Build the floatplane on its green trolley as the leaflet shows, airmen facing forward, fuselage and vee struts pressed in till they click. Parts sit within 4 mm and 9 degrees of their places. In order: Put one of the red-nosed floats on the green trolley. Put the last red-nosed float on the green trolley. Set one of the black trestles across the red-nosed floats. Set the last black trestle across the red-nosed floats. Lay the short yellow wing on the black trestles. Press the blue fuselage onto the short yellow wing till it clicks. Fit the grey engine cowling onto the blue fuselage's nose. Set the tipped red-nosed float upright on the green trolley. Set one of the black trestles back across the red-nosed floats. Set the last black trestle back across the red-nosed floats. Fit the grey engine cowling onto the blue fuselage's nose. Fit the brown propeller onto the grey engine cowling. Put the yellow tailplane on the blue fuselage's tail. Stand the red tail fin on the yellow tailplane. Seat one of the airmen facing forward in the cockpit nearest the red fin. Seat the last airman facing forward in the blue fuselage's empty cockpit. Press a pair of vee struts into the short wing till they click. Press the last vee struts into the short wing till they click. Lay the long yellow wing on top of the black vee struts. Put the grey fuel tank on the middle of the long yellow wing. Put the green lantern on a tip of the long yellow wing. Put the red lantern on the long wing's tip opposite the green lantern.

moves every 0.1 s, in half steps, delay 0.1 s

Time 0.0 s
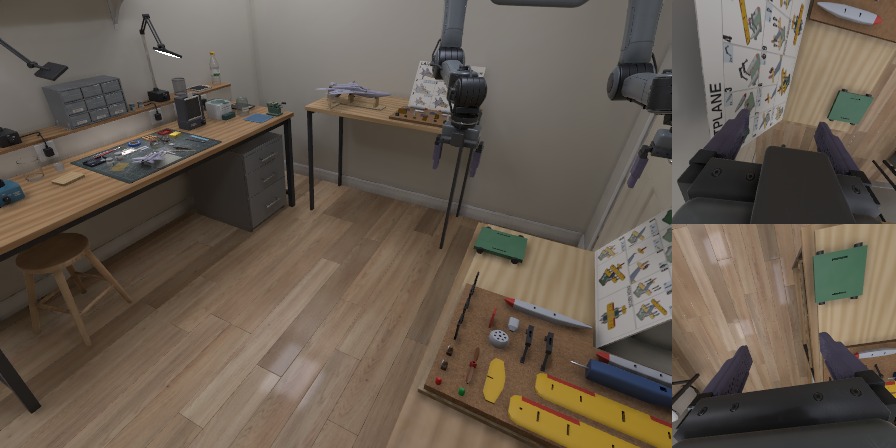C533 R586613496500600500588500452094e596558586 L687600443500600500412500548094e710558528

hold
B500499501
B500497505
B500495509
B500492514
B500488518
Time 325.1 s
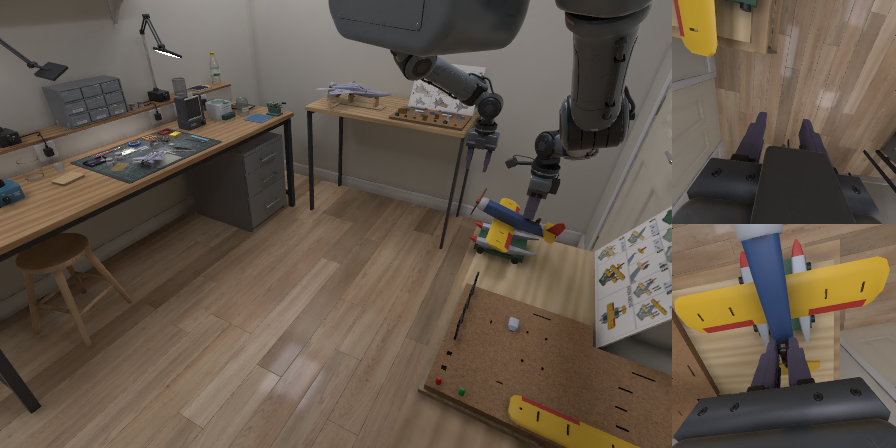C533 R643643484499600500549500587016e613550413 L626638555500600500413500549048e556543529

R498498499
R498496499
R498496499
R500496500
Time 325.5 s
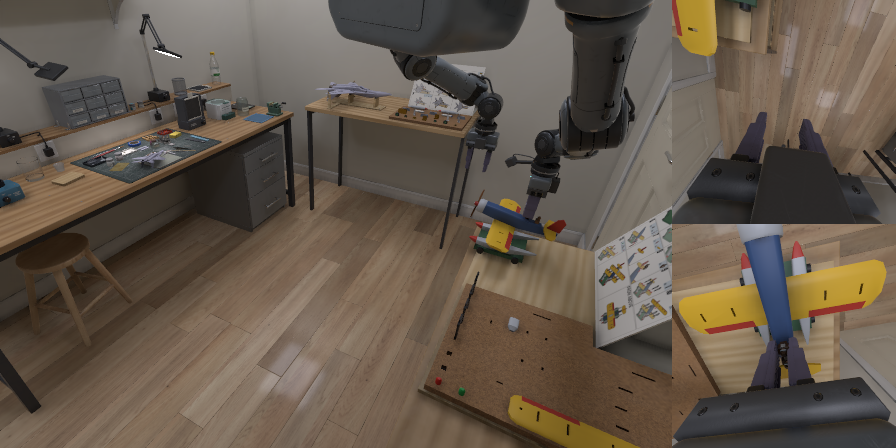C533 R643642484499600500549500587016e613550412 L626638555500600500413500549048e556543529

R500496500
R500490500
R501488498
hold
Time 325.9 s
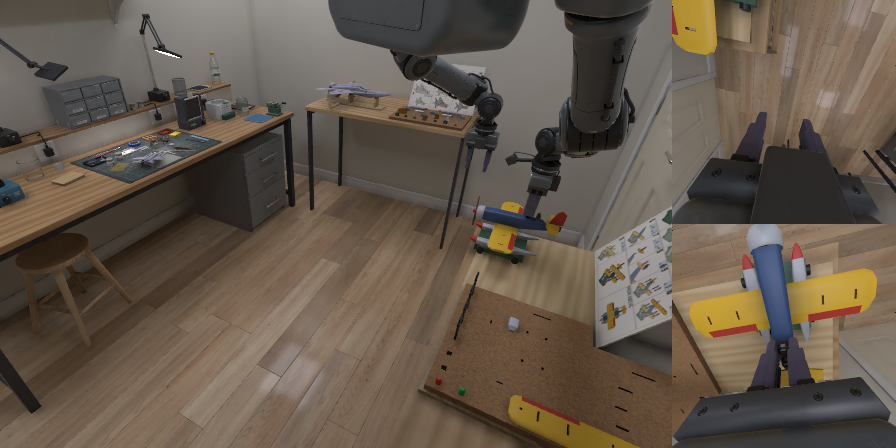C533 R643640484499600500549500587016e613550412 L626638555500600500413500549048e556543529

hold
hold
R499502502501502503500
R499504502502502505500
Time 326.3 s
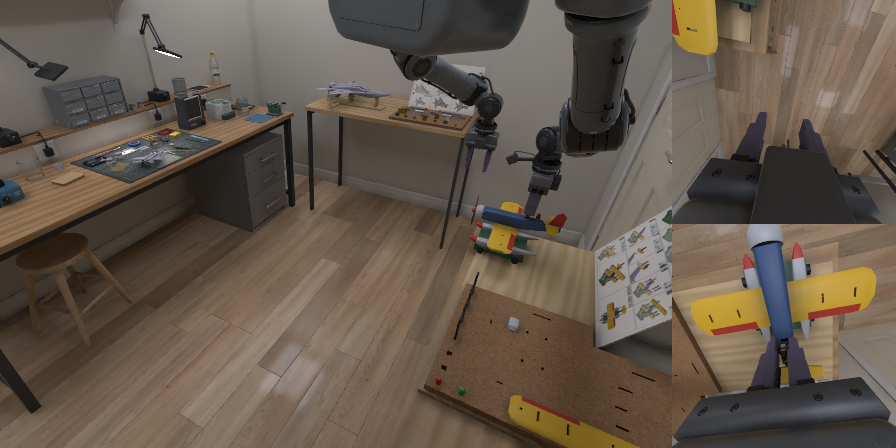C533 R643640484498600500549500587016e613550412 L626638555500600500413500549048e556543529

R501504503
R502504501
R500504500
hold
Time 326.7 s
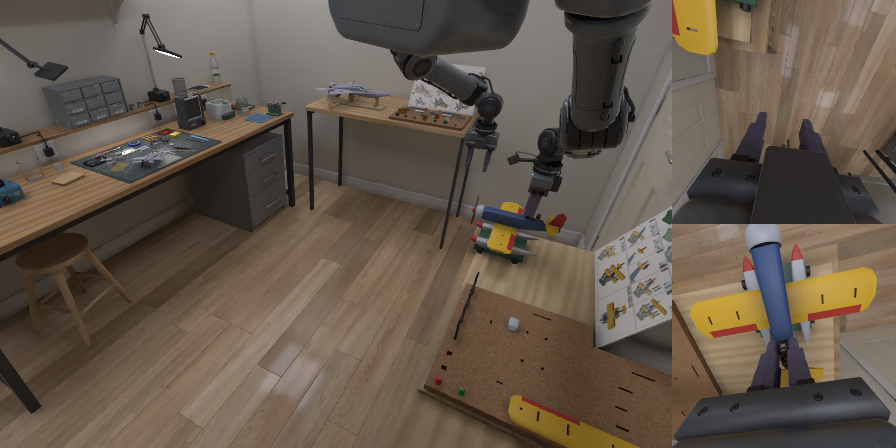C533 R643641484497600501549501587016e613550413 L626638555500600500413500549048e556543529

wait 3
R500502500
hold
R500502500
R500504500
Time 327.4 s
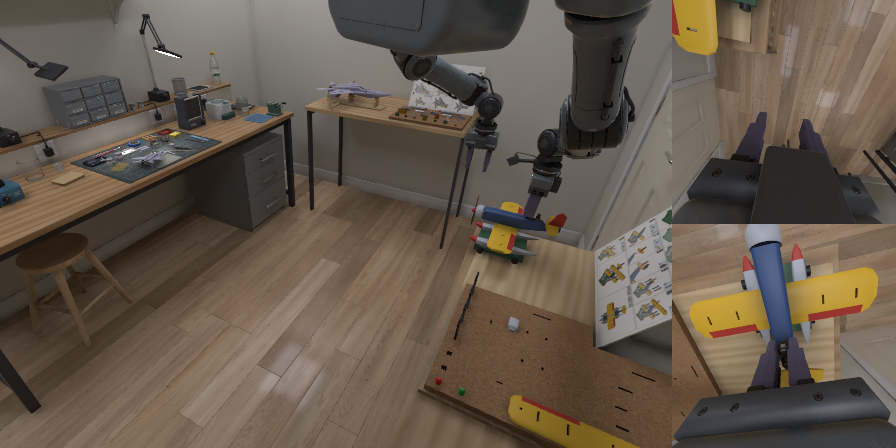C533 R643641484497600501549501587016e613550413 L626638555500600500413500549048e556543529

hold
hold
hold
hold
R500502500
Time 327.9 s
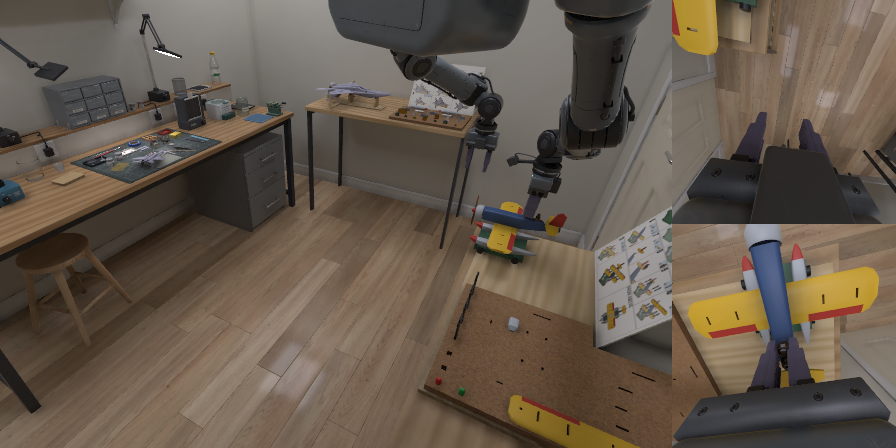C533 R643642484497600501549501587016e613550413 L626638555500600500413500549048e556543529

R500504500
R500506500
R502506501
hold
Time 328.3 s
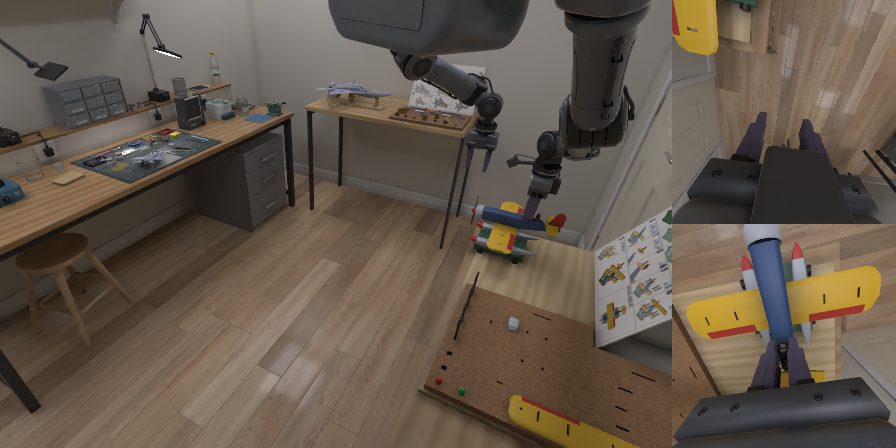C533 R643643484497600501549501587016e613549413 L626638555500600500413500549048e556543529

R500502500
hold
hold
hold
R500500500500500500511
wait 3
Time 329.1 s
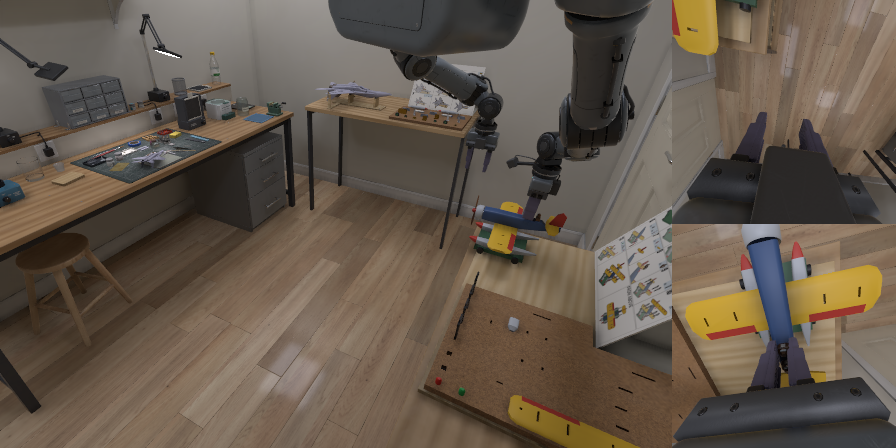C533 R643643484497600501549501587016e613549414 L626638555500600500413500549048e556543529

hold
hold
hold
hold
R500480500 L496494482500500500478
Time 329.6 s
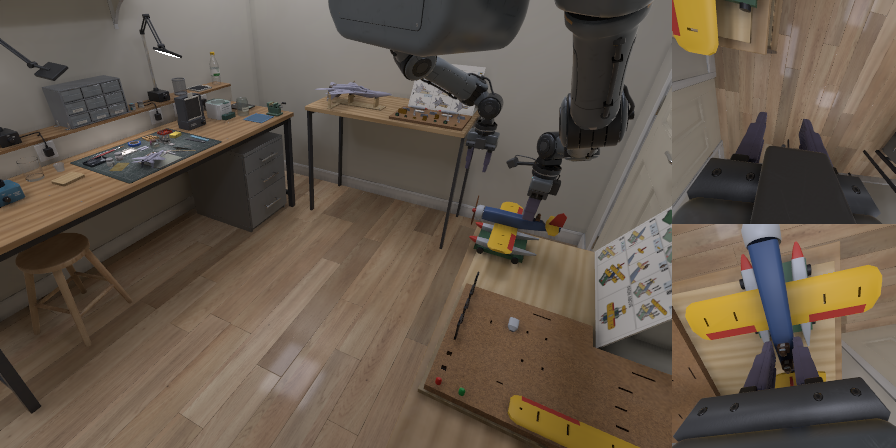C533 R643643484497600501549501587027e613549414 L626638555500600500413500549048e556543529

R498462499 L490488461
R493454487500496500500 L481482435
R481456475500488500500e489522468 L476476414
R464474452500476500500 L473478403
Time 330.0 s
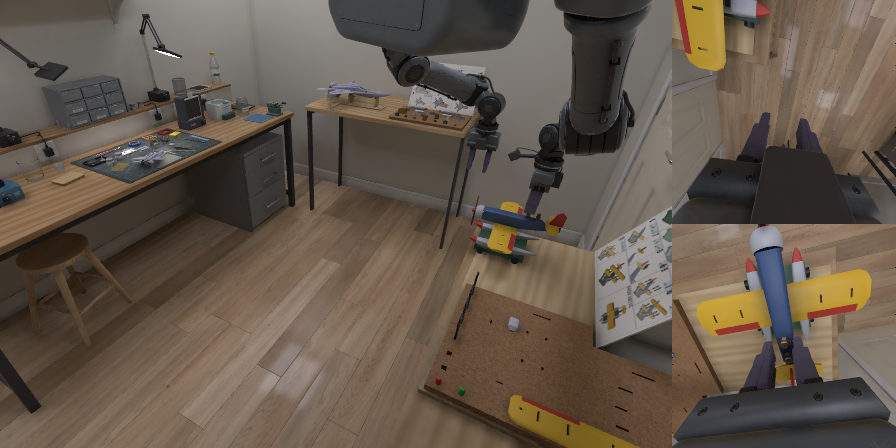C533 R642636484497600501548500588027e612552410 L624635547500600501413500549032e550549526

R448494434498466499500 L474478400
R437510421498460499500 L472482396e472542423
R434518417501458498500e444540420 L473488394e468546399
R432520417500458500500e431540418 L471492393e464540390
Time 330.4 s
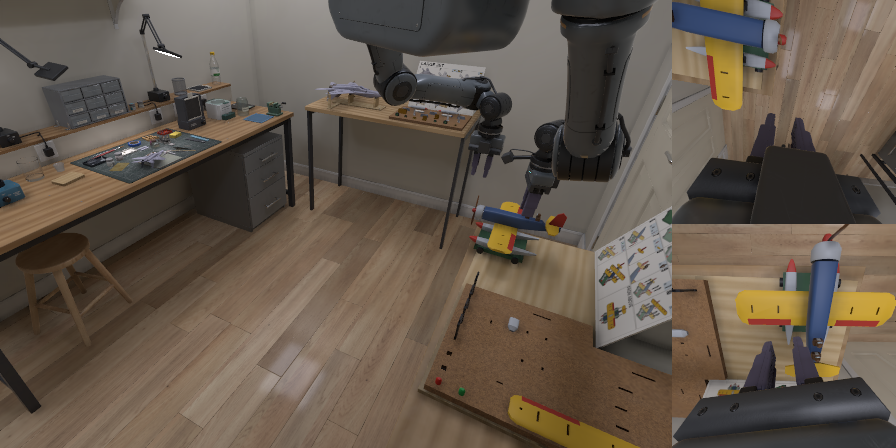C533 R632633471498600501526500597027e605559397 L618630525500600501413500549026e541559513

R431520416500458500500e431530418 L468496394e461530404
R433518419500458500500 L471500398e459520430
R433520419500458500500 L474504397
R435520420501460498500 L474508397
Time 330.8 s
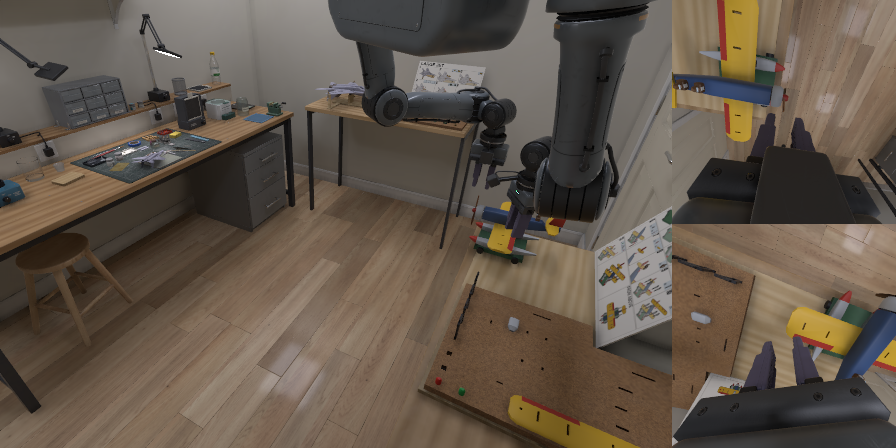C533 R617637452498600501494499600027e592566378 L611629501500600500413500549026e532566493

R433518419501460498500 L472514396
R433518419500458500500 L473520399
R435518420500458500500 L474522400
R435518420500458500500 L474526400
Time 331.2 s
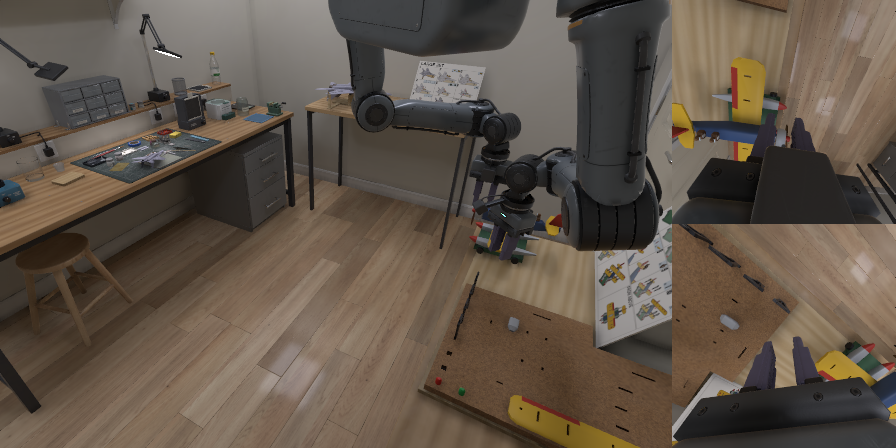C533 R602641434499600501462499593027e593563356 L605632478500600501413500549026e525567489

R433520419500458500500e542456425 L473530399
R435520420500458500500e548452437 L473534403
R435518420500460500500e543454446 L474538404
R436516423500460500500e539458459 L474542406
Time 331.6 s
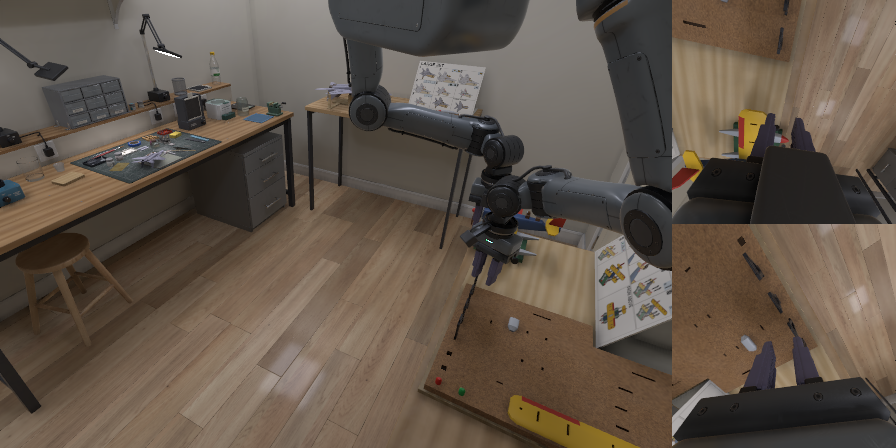C533 R587646416500600500434500575027e601554339 L599638456500600501413500549026e525567492

R439516426500462500500 L475542411
R453516443501470498500 L482538430
R467518459501480498500 L487534451
R481516479500488500500 L493526474500502500500
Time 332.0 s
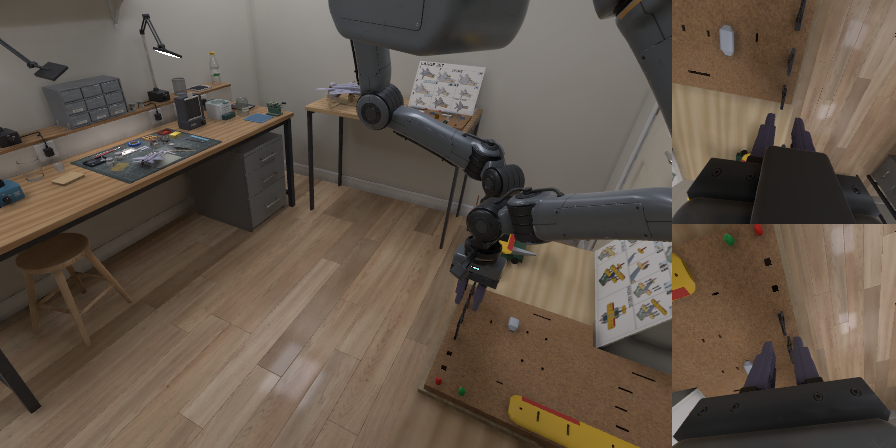C533 R574649400500600500416500555027e608546332 L594648437500600501413500549026e531566491

R493514492 L497516487
L501508498
hold
hold
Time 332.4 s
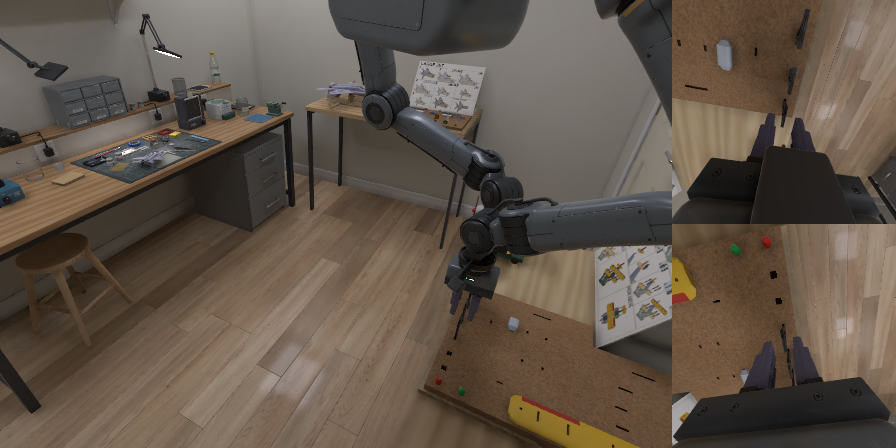C533 R572652397500600500413500550027e609546333 L593652433500600501413500550026e533566489

R500514500 L500512500
R500528500 L498528499
R500534500 L500534500497500501500
R500534500 L500532500
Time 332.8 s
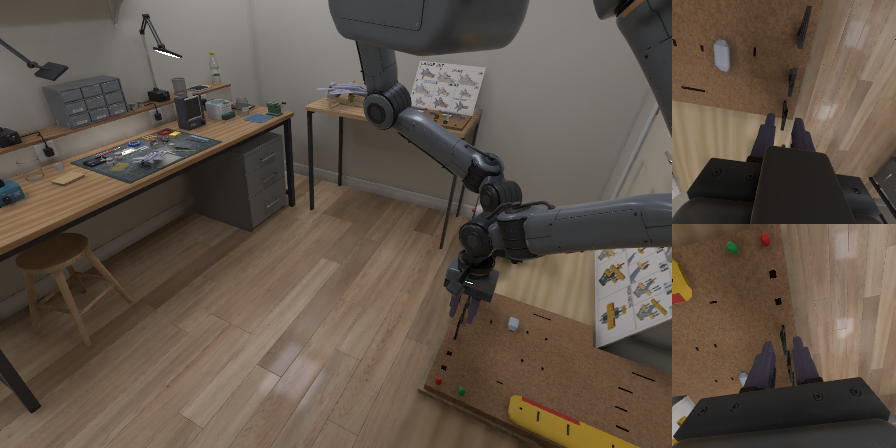C533 R572655397500600500414500550027e608547334 L593655433500600501413499550026e535565489

R500526500 L500524500
R498514499 L500514500
R500506500 L501506498
R500502500
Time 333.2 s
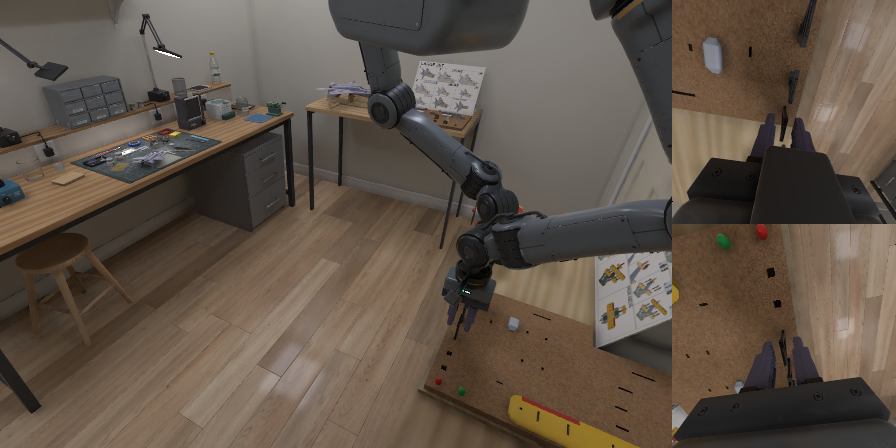C533 R572661397500600500413500550027e607549336 L593660433500600499413500550026e537565489

hold
R500500500500500500473 L500500500500500500474
hold
hold
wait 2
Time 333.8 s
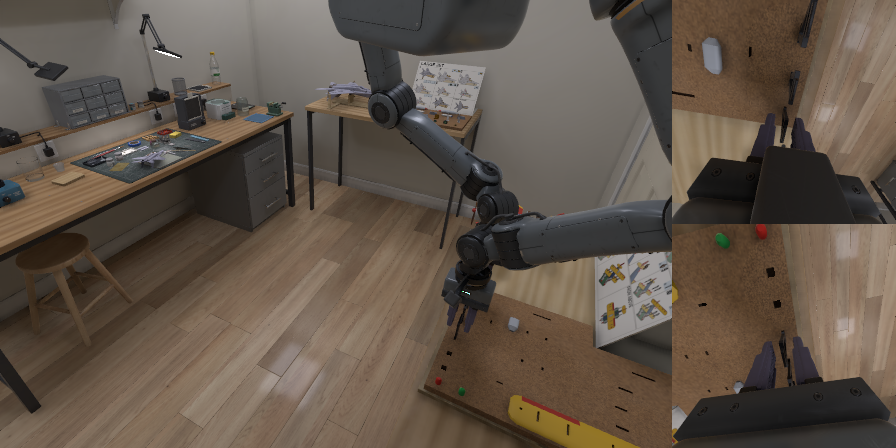C533 R572661397500600500414500550026e607549336 L593661433500600499413500550025e537565488

hold
hold
hold
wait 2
R500480500 L500480500
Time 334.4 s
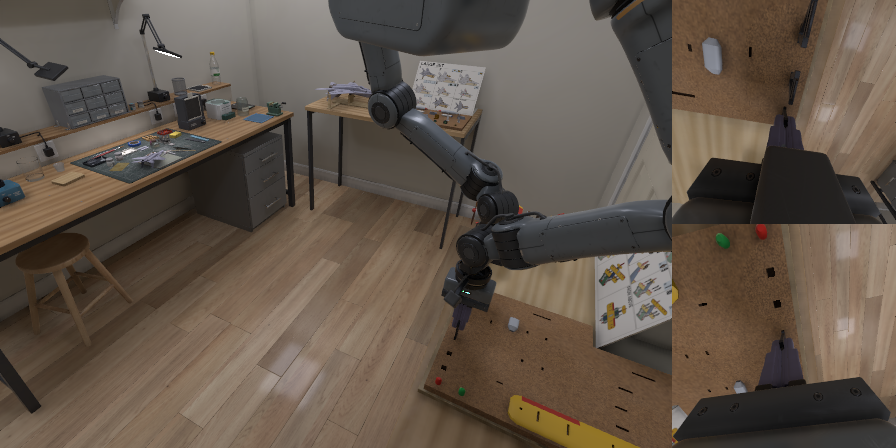C533 R572661397500600500414500550004e607549336 L593661433499600499413500550004e537565488

R500458500500498500500e514484485 L501458503500498500500
R504432504500496500500e520476479 L511436514500490500500
R509410513500494500500e514474473 L522420531500480500500
R514408525499486502500e504484479 L535426551502468501500
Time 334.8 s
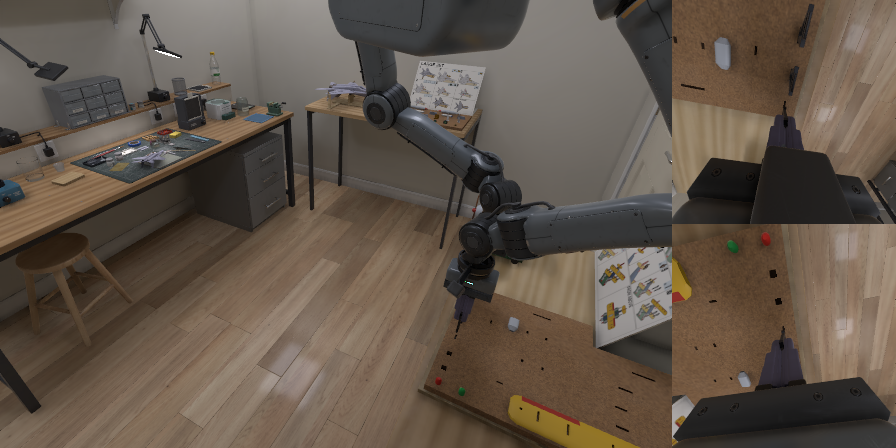C533 R572652398500600500413500549004e609546333 L594652434500600499412500547004e533566490

R520414535499480502500 L542442564502460501500
R529432544498476499500e463526506 L543458566500460500500
R533452546498472499500e451542527 L537470559500464500500
R532464548498470499500e453554548 L535474556502466501500
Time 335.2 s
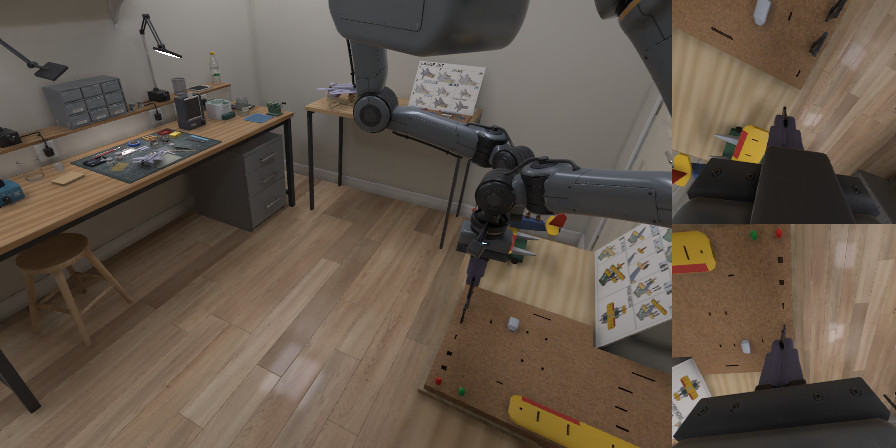C533 R577633405500600501407500536004e607546331 L602638447500600499402500521004e527567487

R532474543498474499500e475548559 L534478548502470501500
R527486540500478500500e519528564 L526484538501476498500
R522494536500480500500e578500571 L522488531501478498500
R522496531498482499500e596482571 L521490533500480500500
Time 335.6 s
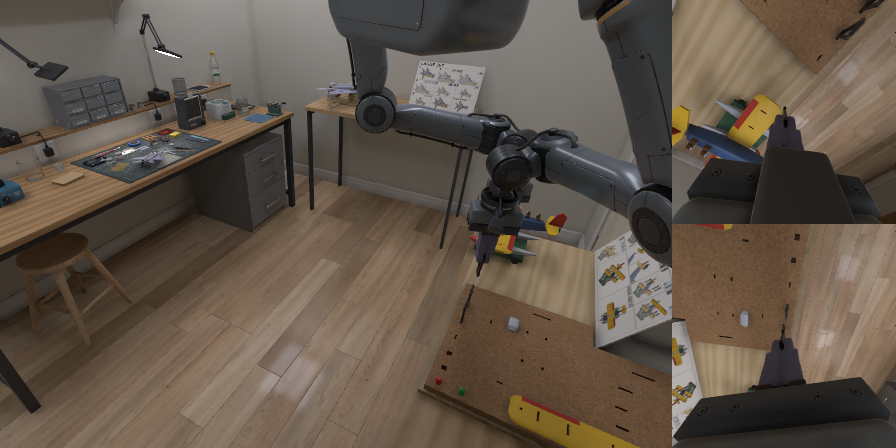C533 R583627416500600501401500515004e609554346 L610633458500600499400500497004e528567485

R526494529498482499500e578478562 L524488532500480500500
R526494538499476502500e563480561 L526488538500476500500
R539498560499464502500e569474580 L540484558500462500500
R556500584500452500500e576462599 L557482583500448500500
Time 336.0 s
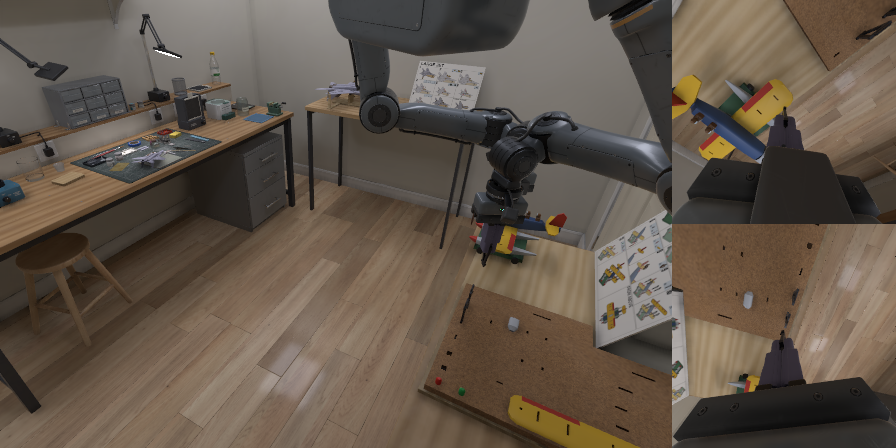C533 R588626422500600500400500501004e621550357 L614631465500600499402500481004e529567485

R562504594500448500500e571452603 L563484592500444500500
R559510592500448500500e560444602 L560490591500444500500
R560516589500448500500e539454591 L560496591501442498500
R562520590500448500500e518470579 L560504589501444498500
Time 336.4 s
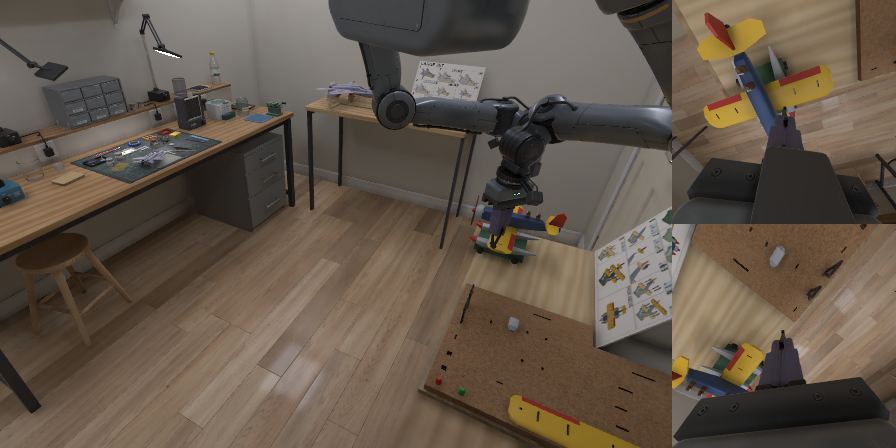C533 R601627441500600500407500463004e636540380 L627628484500600499418499443004e539564487

R558522590502448501500e505480574 L555518582500450500500
R557524587502448501500e496480574 L546532568500456500500
R556526584500450500500e487486574 L529546544503472499500
R550528574501456498500e479492568 L514548521503486499500
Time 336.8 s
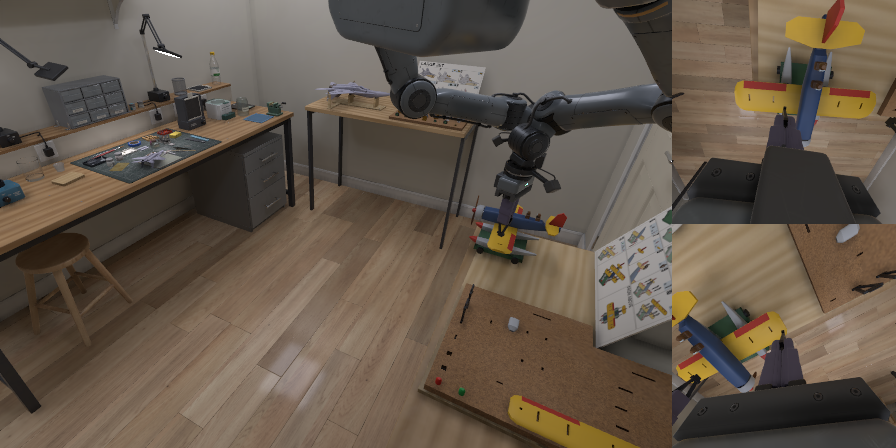C533 R616633464500600500432500426004e637534402 L640633504500600499448499414004e554558495

R536528554501466498500 L503538508
R525526535500478500500 L502520501
R513522518500490500500
R504516504501496498500
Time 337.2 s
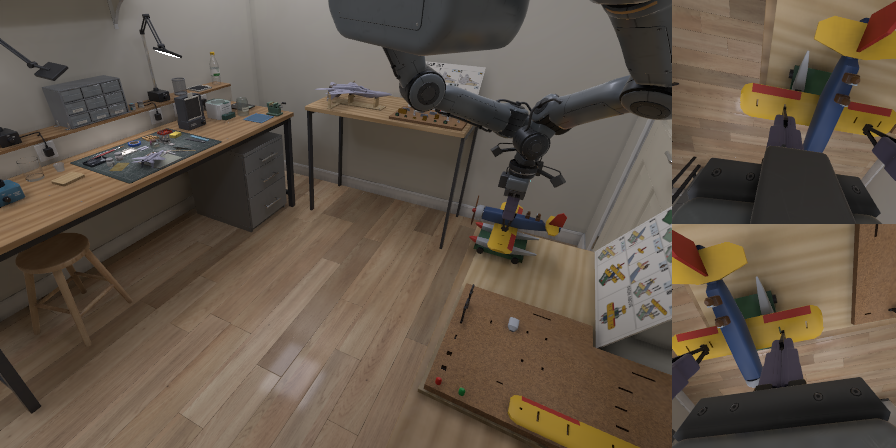C533 R623638474500600500450499414004e634533411 L641640506501600500452500413004e556556496

hold
hold
R500500500
hold
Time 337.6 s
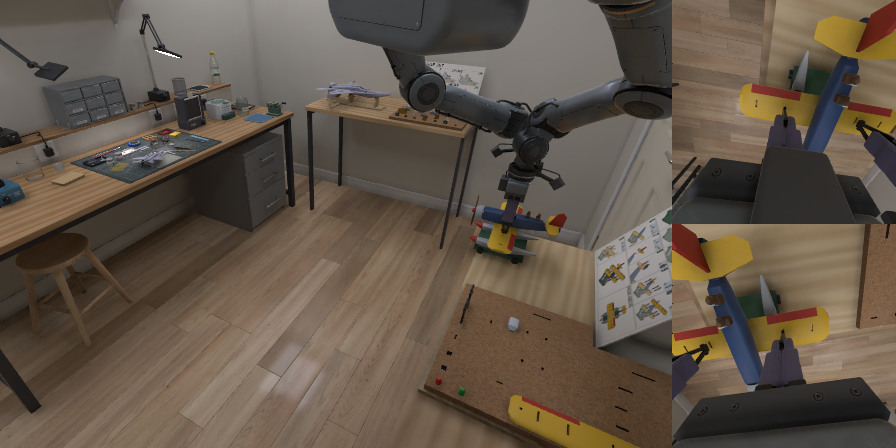C533 R624640475500600500451500413004e633534411 L641640505501600500451500413004e556556496

L500502500
R500504500 L500506500
R500508500501500503500 L500510500
R500510500 L500510500
R500510500500500500500 L500508500
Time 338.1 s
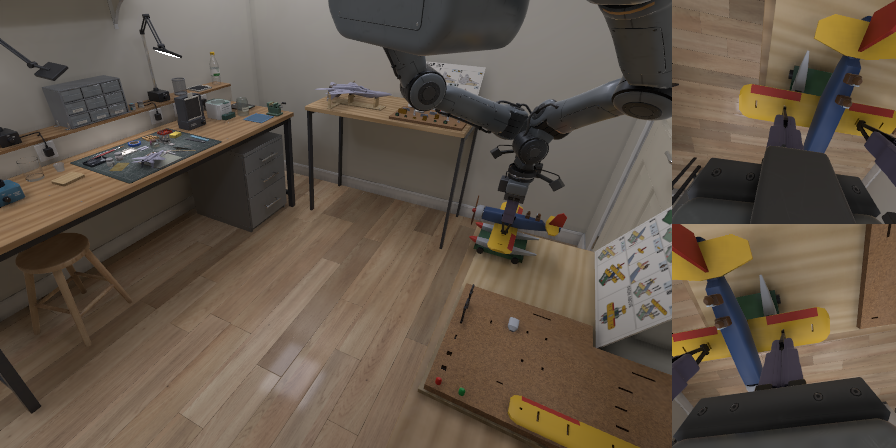C533 R624642475499600500451500413004e632534412 L641642505501600500451500413004e557556496

R499508502 L500508500
R500506500 L500508500
R500504500
hold
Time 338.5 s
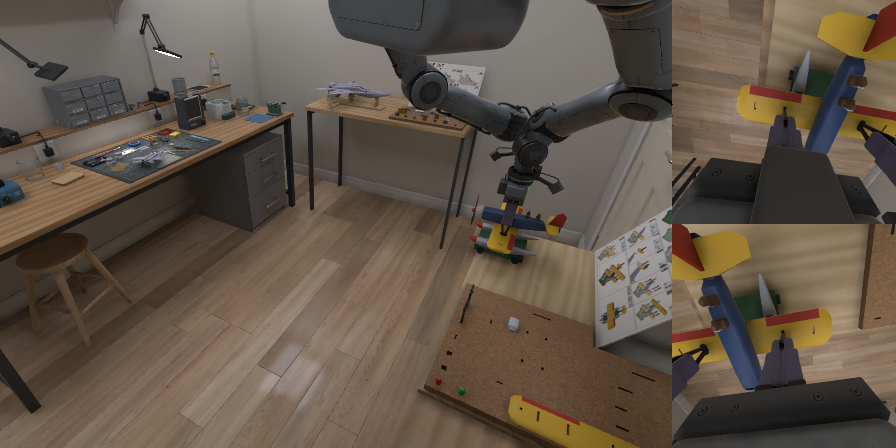C533 R624643475500600500451500413004e631535412 L641643505501600500451500413004e558555497

hold
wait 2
R500504500 L498506499
R498510499 L498510499
R499514497 L496514500
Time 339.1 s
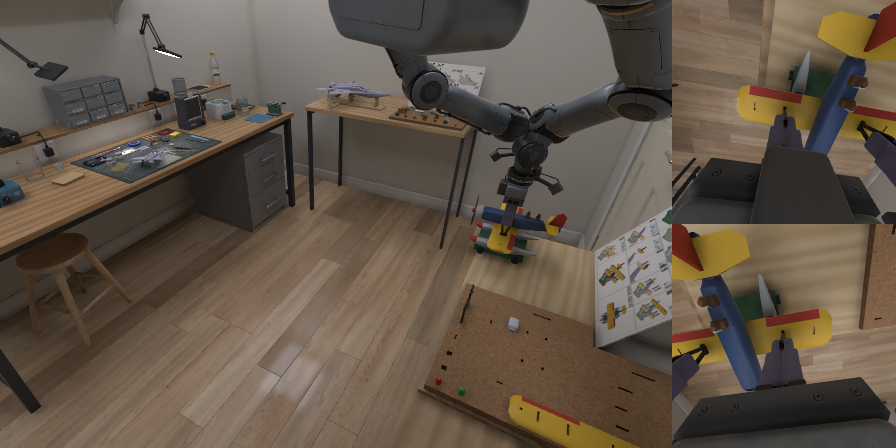C533 R624644475500600500451500413004e631535412 L642643505501600500451500413004e558555497

R497516496 L496518500
R497518496
hold
R497512496 L496510500498498499500
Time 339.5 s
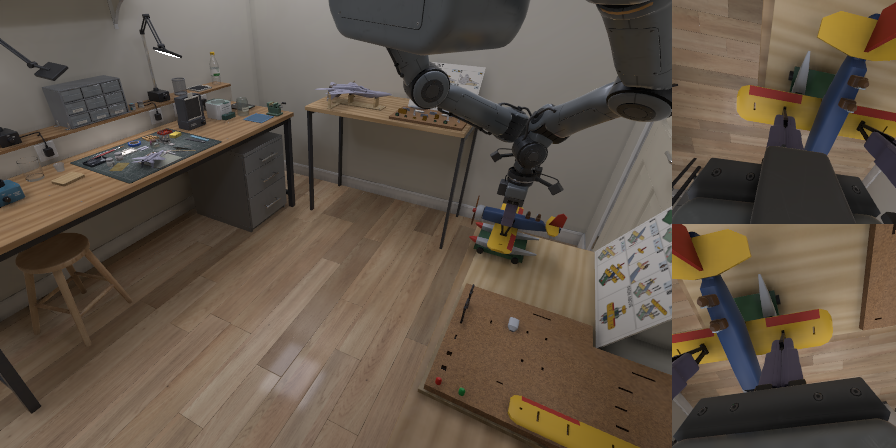C533 R624644475500600500451500413004e631535412 L642644505500600500451500413004e558554497

R498506499 L496504500
R498498499 L496498500
R500492500 L497492501
L500492500
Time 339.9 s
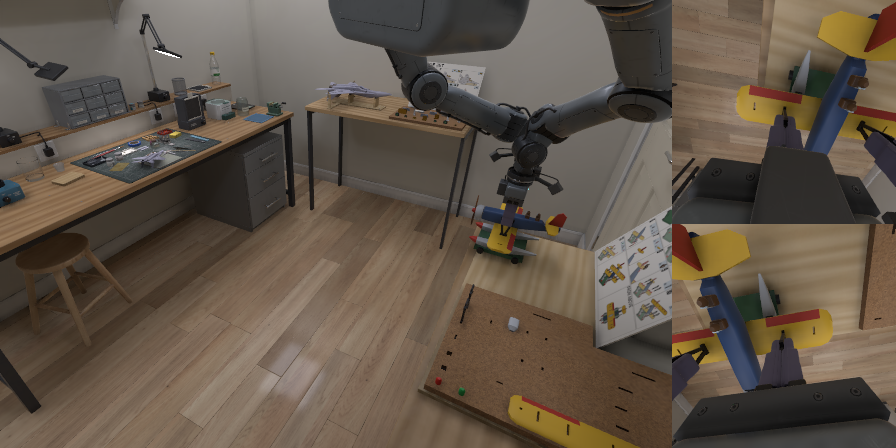C533 R624643475500600500452500413004e631535412 L641643505501600499452500413004e557555497

R502496501
hold
hold
hold
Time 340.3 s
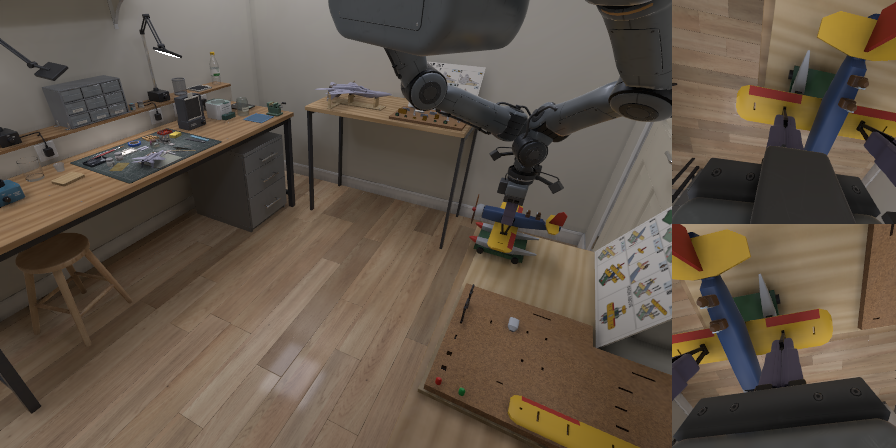C533 R624643475500600500452500413004e632535412 L641643505501600499452500412004e557556496

R500504500 L500504500
R500508500500500500522 L500506500500500500522
L500504500
hold
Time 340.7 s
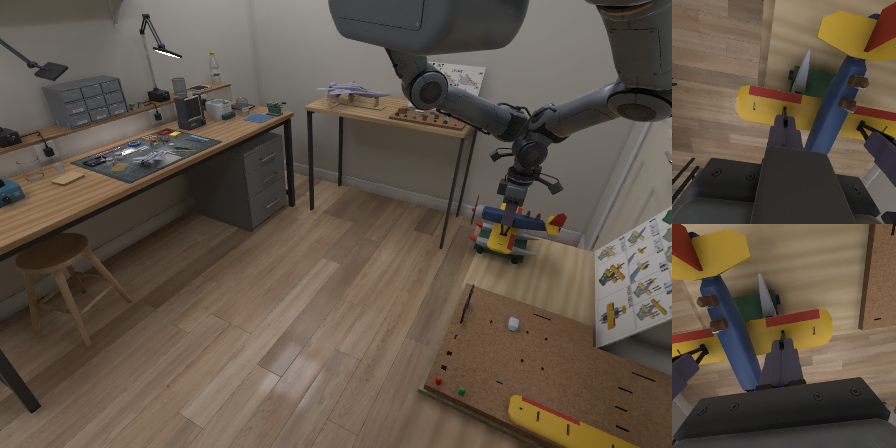C533 R624644475500600500452500412004e631535412 L641643505501600499452500412004e558555497

hold
hold
hold
hold
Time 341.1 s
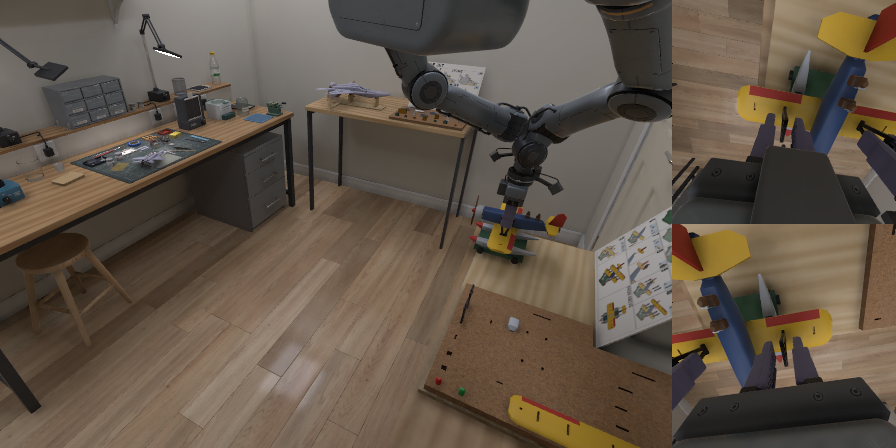C533 R624644475500600500452500413026e631535412 L641643505501600499452500412026e558555497

hold
R500482500
R500464500 L500498500
R501454494 L502480501
R498454481500496500500 L500460500
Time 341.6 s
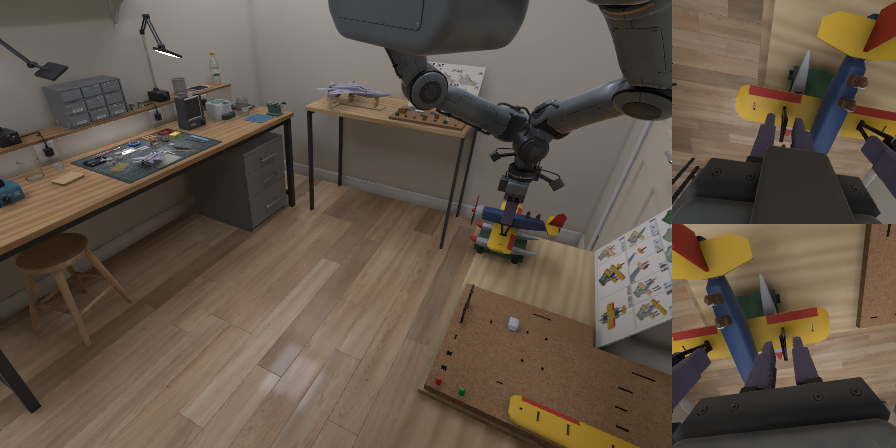C533 R624640475500600500452500413026e633534411 L641643505501600499452500412026e557555497

R493466456500488500500 L493444492500504500500
R489482429500482500500 L488438480500510500500
R486492408500476500500 L471454456499524502500
R485494401499474502500 L455476430499538502500
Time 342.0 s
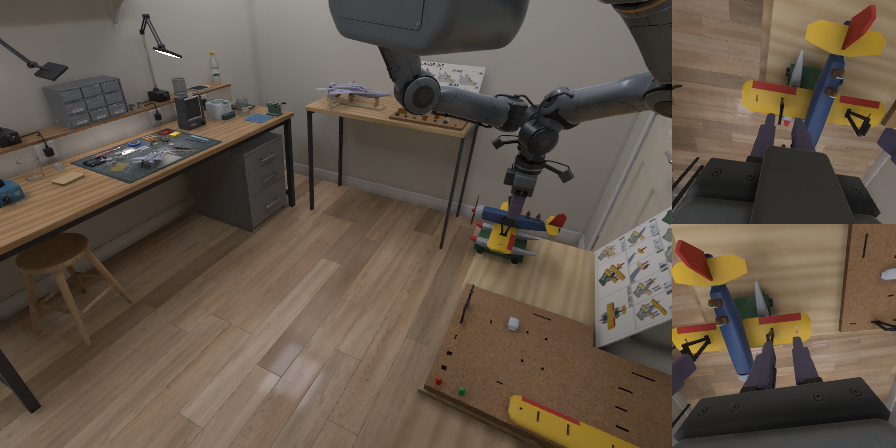C533 R622632466500600500459500409026e640531401 L640632504501600499448500414026e552559494

R485494396499474502500e528484418 L445492414500546500500
R483494397500474500500e524480418 L440502409500548500500
R484494398500472500500 L440508407500550500500
R484494398500472500500 L440512407500550500500
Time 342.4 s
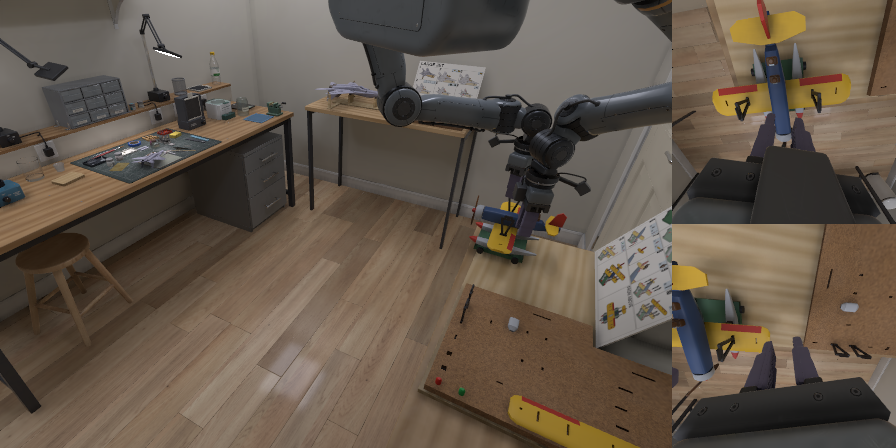C533 R619630443500600500478500402026e646528382 L629628486501600499424500435026e540564488

R486494399500474500500 L440516409499550502500
R484496398499474502500 L440518409499548502500
R484496398499474502500 L442522410500548500500
R483494400500474500500 L441526412500548500500
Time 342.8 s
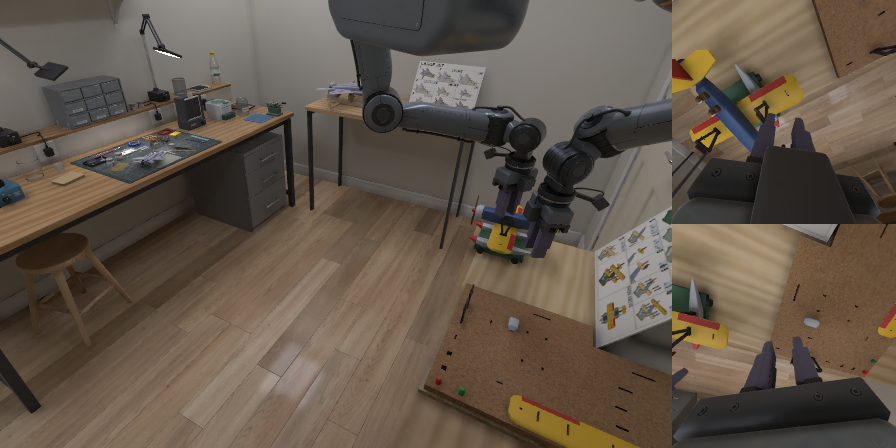C533 R616629420500600500499500400026e647523362 L615632466500600499405500469026e530566485

R485494401500474500500 L441528412500548500500
R487496406500474500500e484462420 L443532413500548500500
R489500425500480500500e484470438 L443534413499546502500
R495504448500486500500 L444536416499546502500
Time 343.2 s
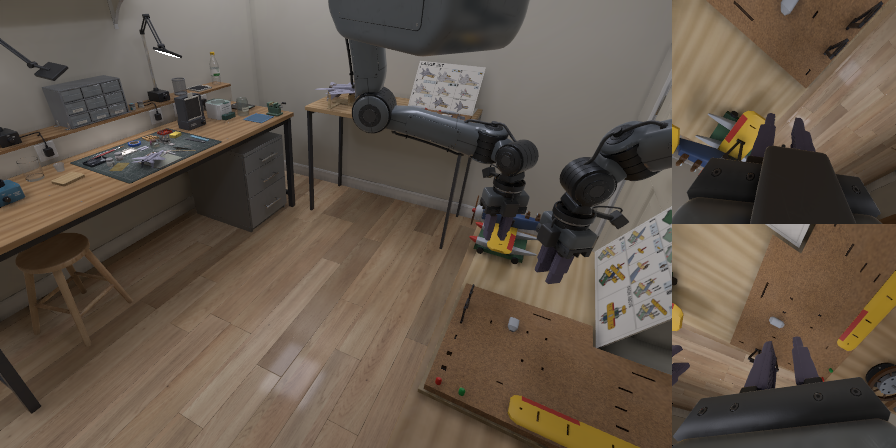C533 R612628398499600500519500402026e644516342 L602638446501600500400501506026e526567487

R495510470500492500500 L447538419500544500500
R499510488 L449538423500542500500
R499506497 L462534438497532501500
R500502500 L472530457497522501500
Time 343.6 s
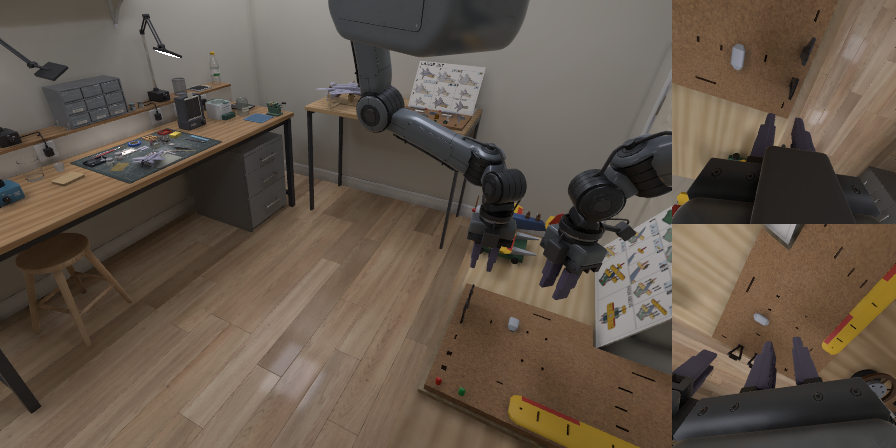C533 R611629391500600500526500403026e641514336 L590646428500600501408500539026e531567487

L487522478500512500500
L496516491500506500500
L499508497
hold
